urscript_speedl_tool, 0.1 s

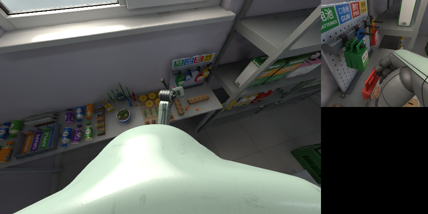R 102 675 529, -20 82 54, 96 6 27, 47, tips 19 23 148, 31 90 150, 8 88 150, -14 51 69. Base. Camera 1679, 0 87 50, 100 0 0

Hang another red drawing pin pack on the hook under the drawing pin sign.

speedl(in_tool([0.040, 0.275, -0.022, 0.10, -0.01, -0.21]), a=5)
rq_move(185)
set_thumb([0.000, 0.000, 0.000])
set_index([0.000, 0.000, 0.000])
set_middle([0.000, 0.000, 0.000])
set_ring([0.000, 0.000, 0.000])
set_base([0.000, 0.000, 0.00])
